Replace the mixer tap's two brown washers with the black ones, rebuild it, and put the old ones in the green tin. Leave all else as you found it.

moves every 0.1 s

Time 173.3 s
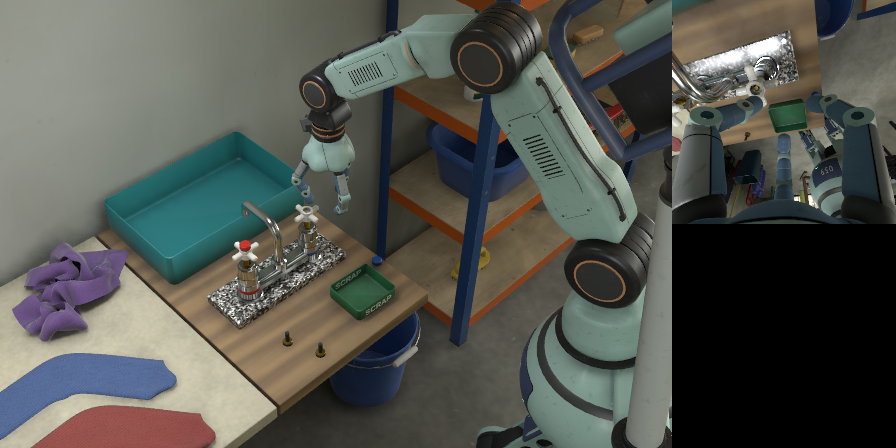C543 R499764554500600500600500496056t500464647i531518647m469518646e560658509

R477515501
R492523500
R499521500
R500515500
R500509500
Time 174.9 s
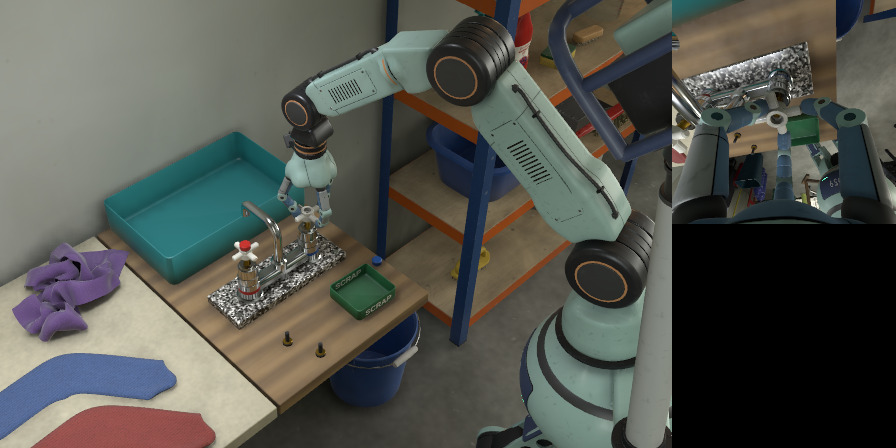C543 R493774554500600499600500496042t500472647i526515647m474515647e553664512

Rt500508497i489493496m511493496
Rt500509497i489493496
R500497500
R500491500
R501486499
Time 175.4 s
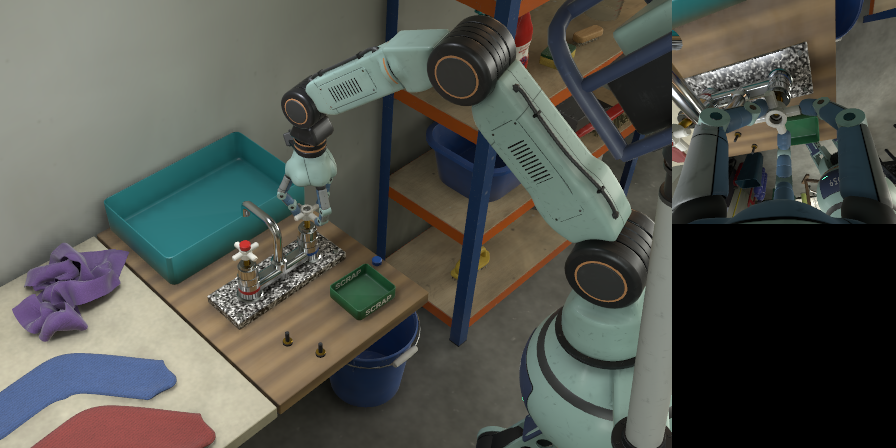C543 R493772554499600500600501496040t500472647i525514647m476514646e554663511

R501483497
R502488489500498500500
R504497476500494500500
R506508465500492500500
R507516459500491500500
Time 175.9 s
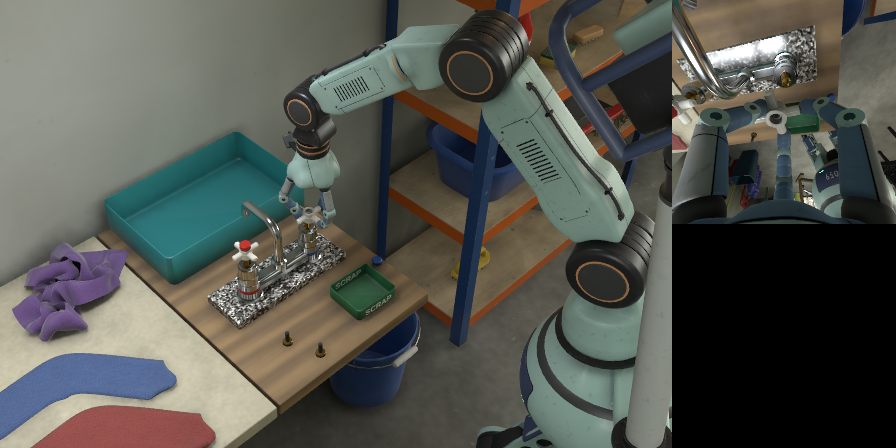C543 R495769545499600500600501504040t500472647i525514647m476514646e557658506

R508521456500490500500
R508524456500490500500
R507527458499490500500
R506530461499491500500
R506534465500492500500
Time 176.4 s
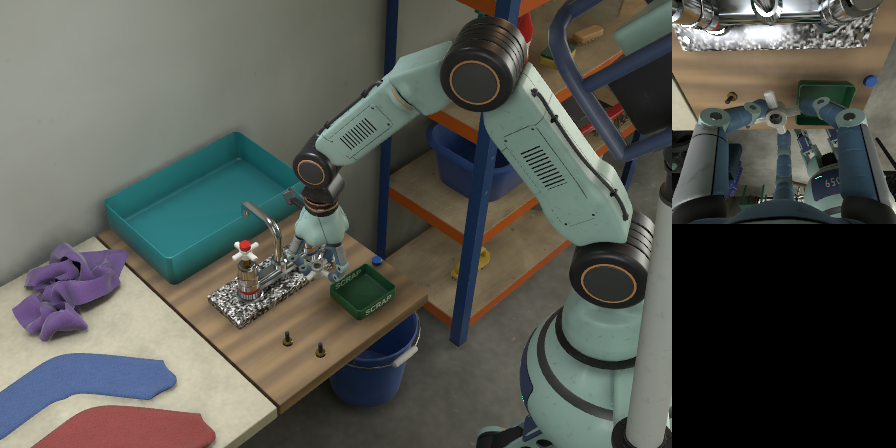C543 R498781524499600500598501520040t500472647i525514647m476514646e555658498

R506538468500493500500
R505539475499494500500
R502538485499496500500
R501532493
R500520498i491493496
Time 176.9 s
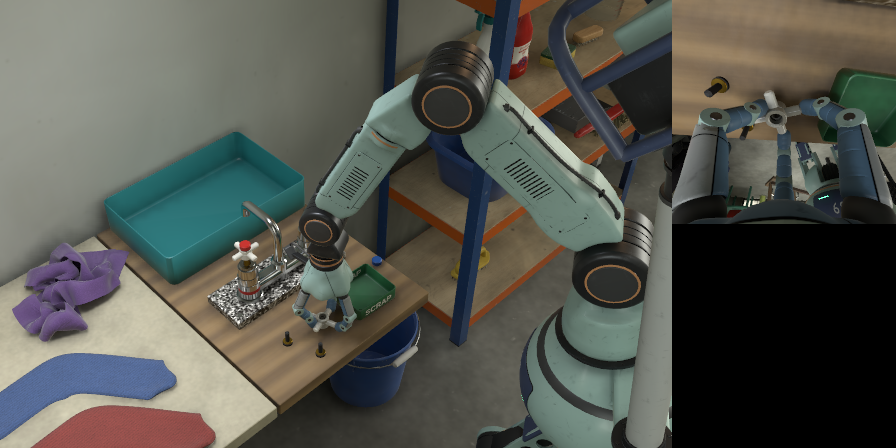C543 R500801511500600499595500531040t500472647i525514647m476514646e545666497

R500510500
hold
hold
Rt500507497i493495497m507495497
R500500500t500502499i497498499m502498499
R500499500t500499500i501500500m499501500
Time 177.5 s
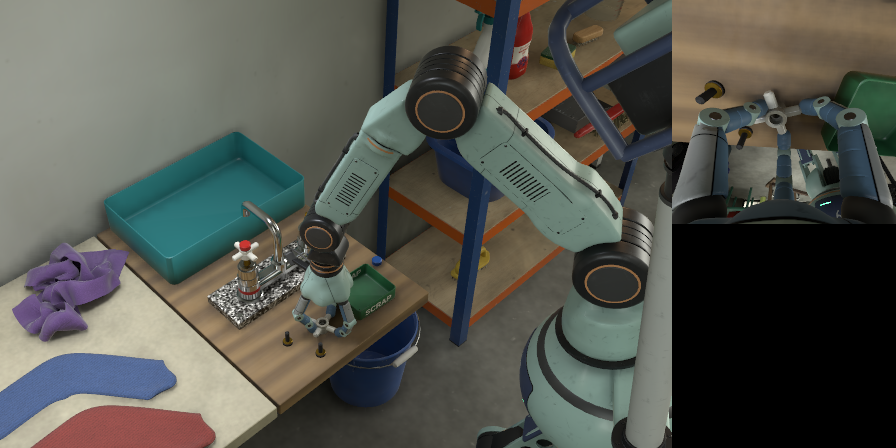C543 R500805511500600499595500530041t500472646i525514646m476514646e544668497

R500497500t500497500i503502500m497502500
R500490500t500496500i503502500m497502500
R500481501
R499468507501502500500
R497458514500504500500t500499500
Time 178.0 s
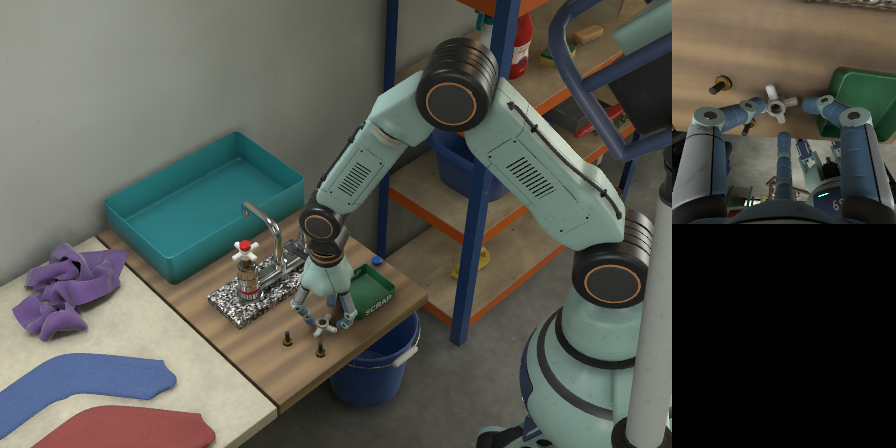C543 R500799511500600499595500530049t500467647i528516647m472516646e548663496

R494456524500506500500m499500500
R493459532500508500500
R491463537500509500500
R490466541500510499500
R490471544500511499500
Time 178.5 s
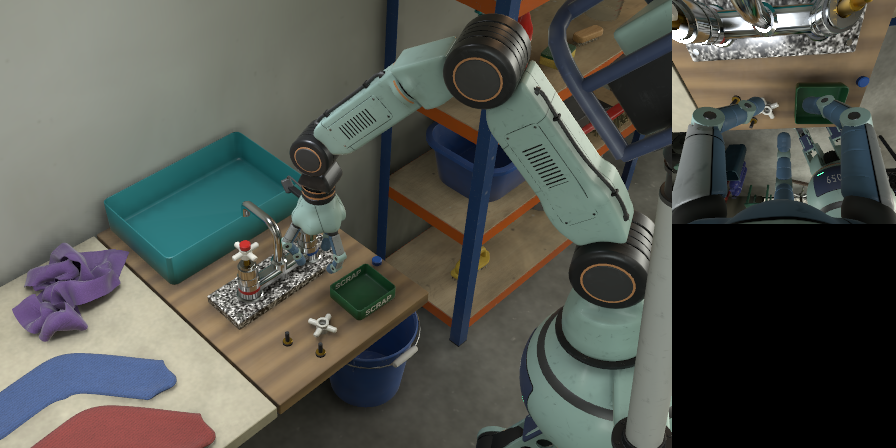C543 R496775529499600499599501515050t500466647i529516647m471516646e557656500

R489476547500512500500
R489486547501512500500
R489497545501512500500
R492514533500509500500
R495527521500505500500
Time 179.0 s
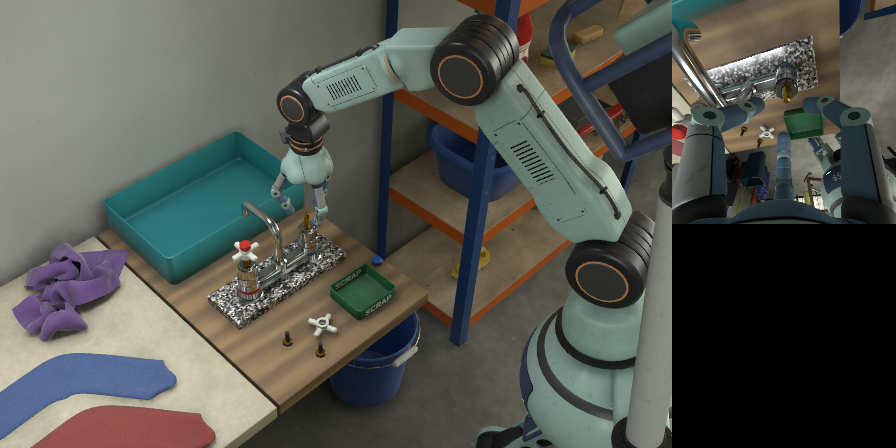C543 R491771552500600499600500494050t500466647i529516647m471516646e554663510

R498533509501502500500
R499530502
R500524499
R500517499
R500508500
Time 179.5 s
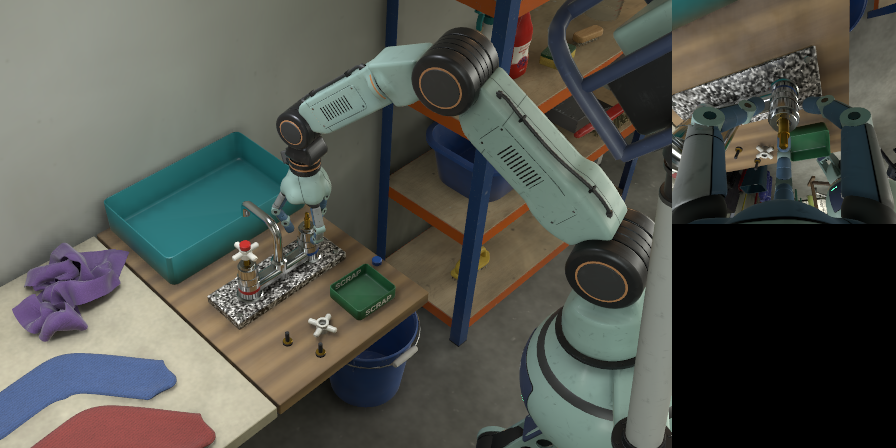C543 R491785555500600500600500492050t500466647i529516647m471516646e548670514

R500503500
hold
hold
Rt500505500i496498500m504498500
hold
Rt500505500i496498500m504498500
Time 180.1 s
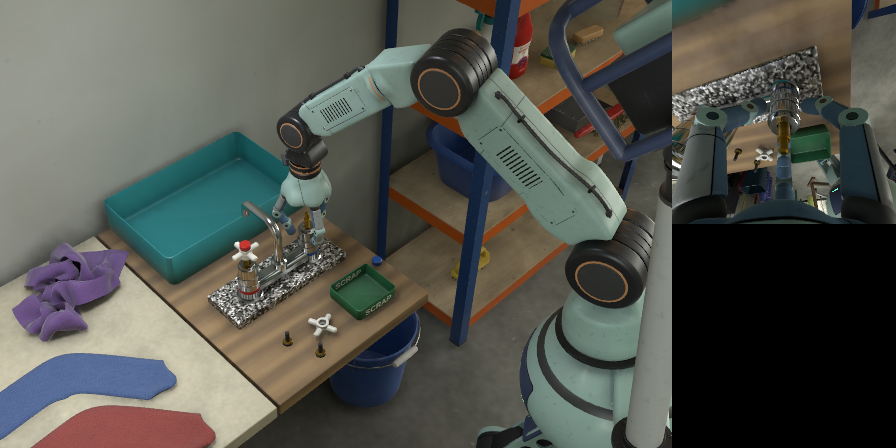C543 R491785555500600500600500492044t500470647i526515647m474515646e548670514

Rt500505500i496498500m504498500
Rt500505500i496498500m504498500
Rt500505500i496498500m504498500
Rt500501500i496498500m504498500
Rt500499500i496498500m504498500
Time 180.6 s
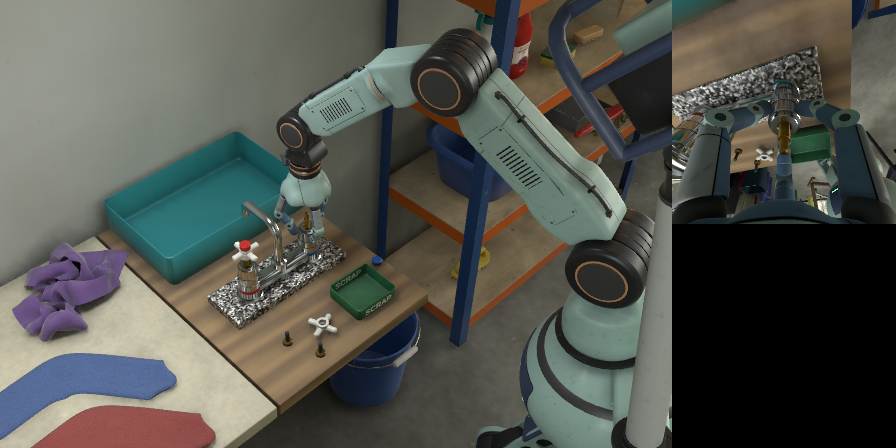C543 R491785555500600500600500492033t500474647i521512647m479512647e548670514

Rt500508497i491495496m508495497
Rt500526488i472484482m527484483
Rt500538476i459476463m541476464
Rt500541471i456475456m544475456
R501499499500499500500i457475457
R501499499500492500500t500539472i458475458
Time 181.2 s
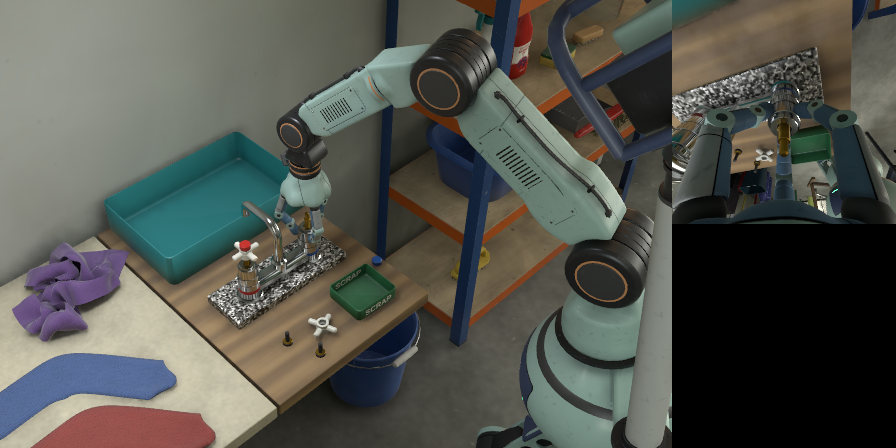C543 R491786555499600500600501494027t500478646i518511645m480511646e548671514

R501499499500484500500
R501499499500478500500t500538473
R501499498500473500500
R501498499500467500500
R501498499500461500500i462469459m547482458
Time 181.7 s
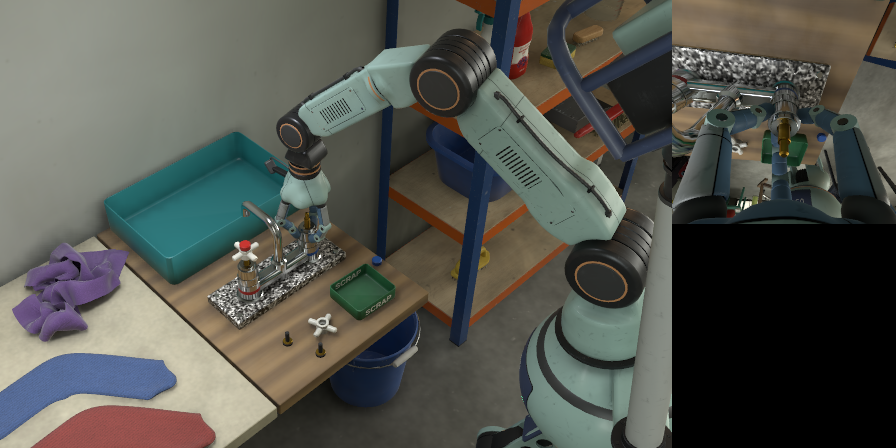C543 R490786555499600500591501540027t500480645i512518644m477503645e548671514

R501498499500451500500i464466459m548485458
R502497499500443500500i468462459m550489458
R502497499499439499500t499536475i470460459m551492459
R502497500500439499500t499536475i471459459m551493459
R502497500500439500500
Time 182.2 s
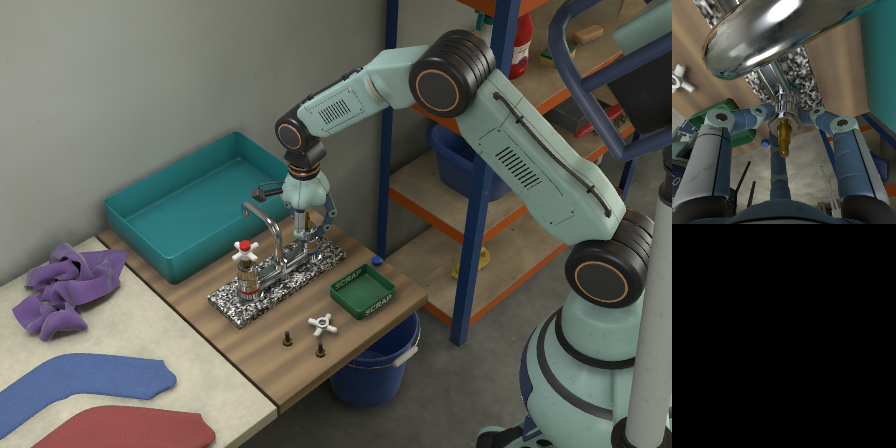C543 R491786554501600500511500599027t500480645i513518645m478502644e548671514

R501497501500439500500t499537474i469459458m550493459
R500498501499439500500
R498498500499440500500
R497498499500440500500t499536475i460463456m545488460
R497498498500440500500
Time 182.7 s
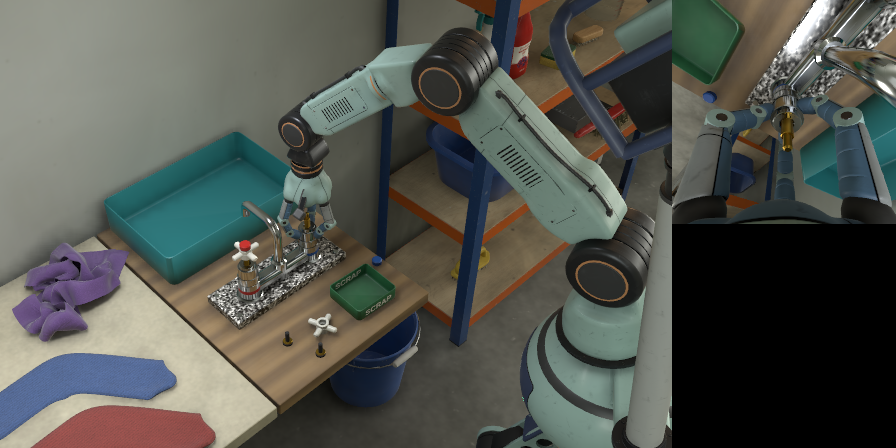C543 R492786556500600500415500553026t500480645i526509646m488511644e548671515

R497498496500440500500t499536475i455468456m541485462
R497498494500440500500t500536474i448478455m535475461
R498497492500440499500
R499497491500441499500
R500497493500440500500
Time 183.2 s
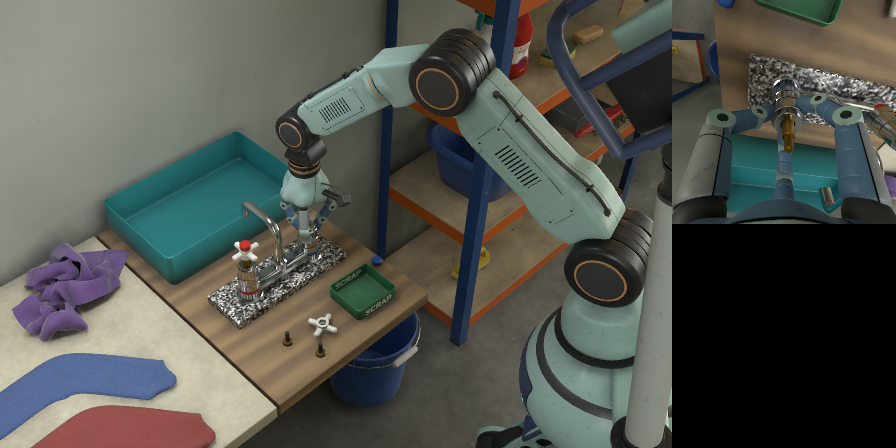C543 R491786556500600500414500448026t500481644i525510646m484509644e548671515

R501498494500440500500
R501498495500440500500t500535475i453473456m542480459
R501498496500441500500
R501498497500450500500i457470457m545483458
R502498497500461500500
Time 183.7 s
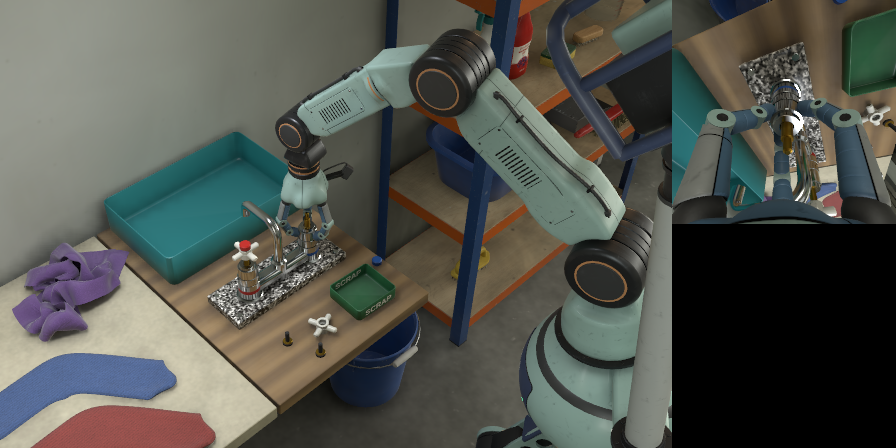C543 R490786555500600500499500400026t500481644i522512646m482506644e548671514

R502498497500477500500i457469456m545484458
R503498498
hold
hold
R504498499500501500500t499529483i462477471m535483472
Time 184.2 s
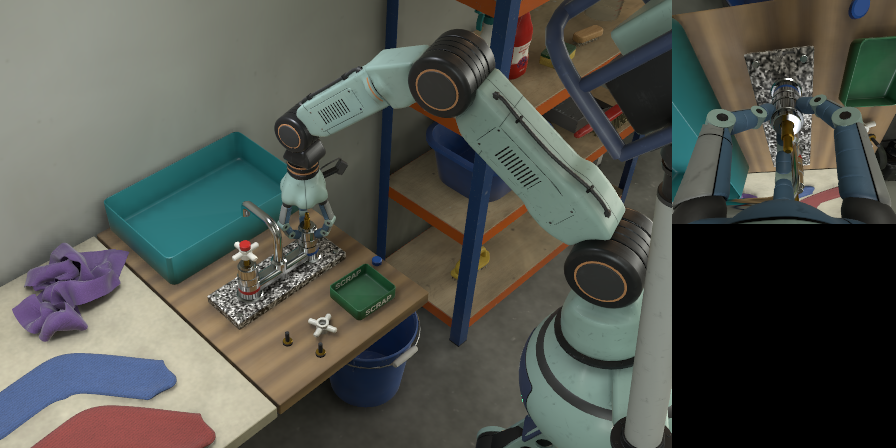C543 R490786555499600501512501401026t500481644i524509646m484509644e548671514

R504498499500503500500t500510495i485490493m514494493
R504498499500506500500t500499500i500501500m499500500
R504498499500511500500t500497500i502502500m497501500
R504499499500523500500t500497500i503502500m497502500
R502499499500536499500i503502500
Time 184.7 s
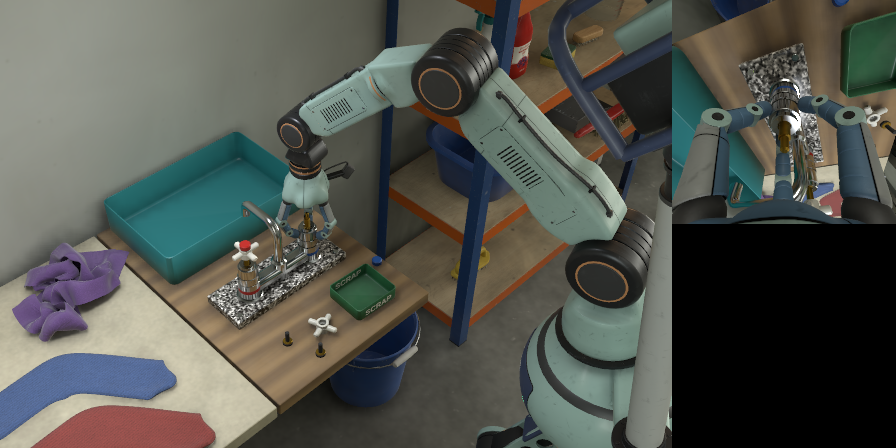C543 R491785555499600501493501400035t500475645i526511647m479510646e548670514

R501500499500548499500t500500499i501501500
R500500500500556500500
R500500501500559500500m501499499
R501500501500560500500
R500500500500559500500
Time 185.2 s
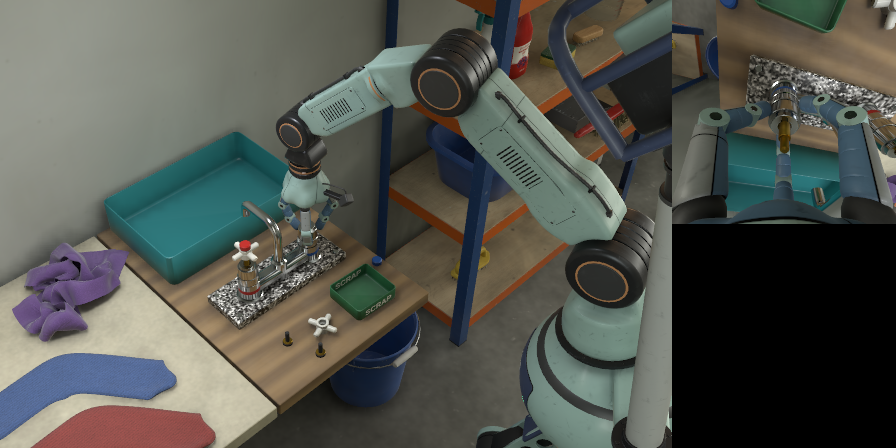C543 R491785555500600501407500462037t500475645i528512647m478512645e548670514

R500500499500559500500
R500500500500560500500m502498499
R500500500500560500500m502498499
R500500500500559500500t500501500m502498499
R500500500500559500500
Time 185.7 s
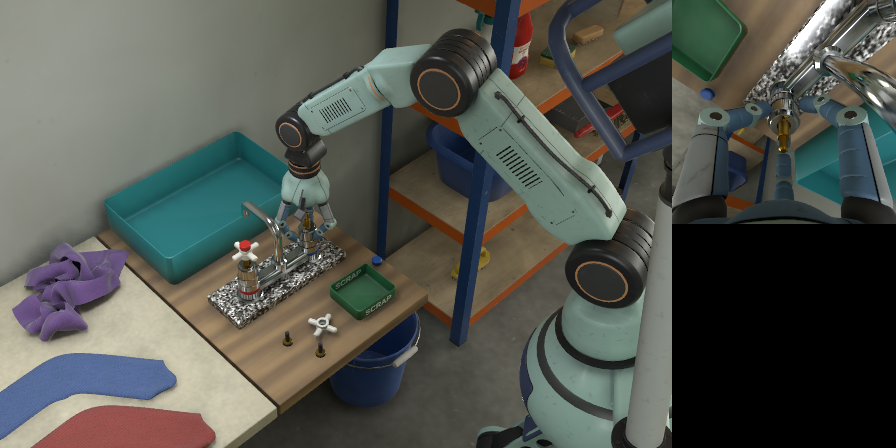C543 R491785555500600500425500566037t500475645i528512647m479511645e548671514

R500500499500560500500m502497499
R500500500500560500500
R500500500500560500500
R500500499500560499500
R499499499500560499500
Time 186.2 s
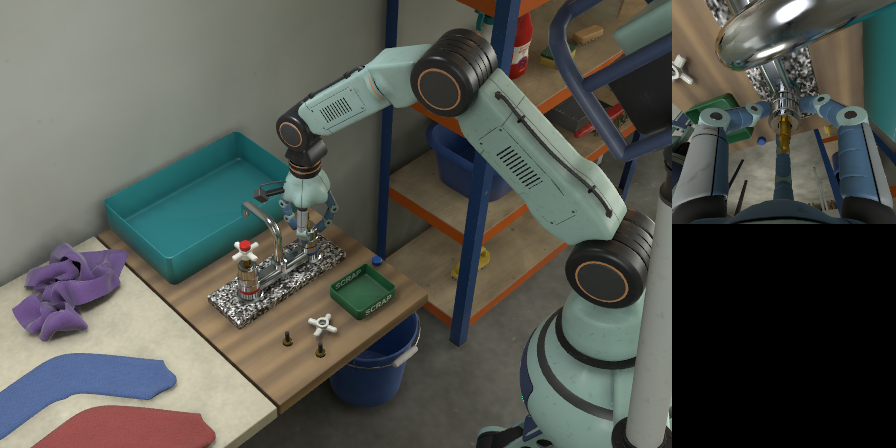C543 R491785554500600499516501599036t500475645i528512647m479510644e548671514

R499500500501559500500m502498500
R500500501501559500500
R500500500500558500500
R500500500500549500500m502497499
R500500500500539500500
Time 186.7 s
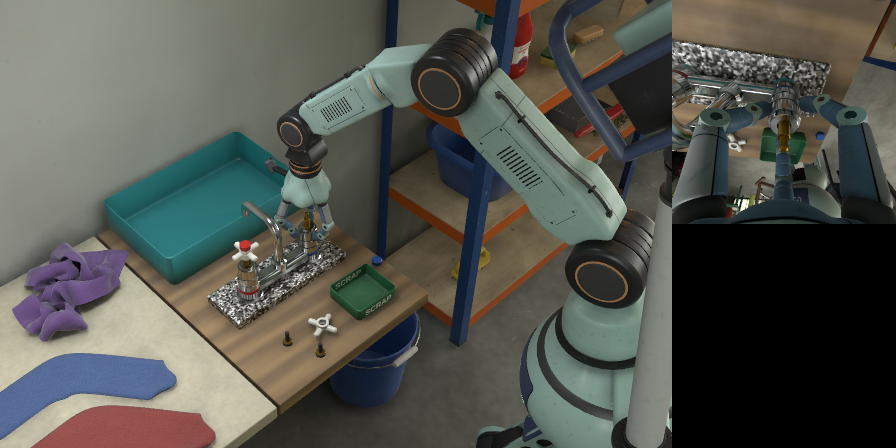C543 R491785554500600499594500535036t500475645i528512647m479510645e548670514

R500500500500522500500
hold
hold
Rt500497501i494500500m499501501
Rm498502501
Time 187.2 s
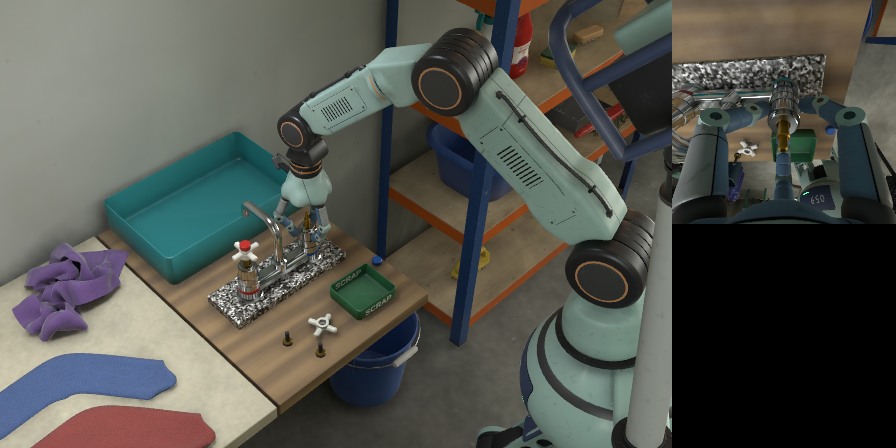C543 R491785555500600499599501517036t500474645i525512647m479512646e549670514

Rt500497501i494500500m498502501
Rt500498501i495498500
Ri495498500
R500500500t500507498i491495496m509495497
Rt500515494i481489489m519489491
Rt500520491i474485483m525486485
hold
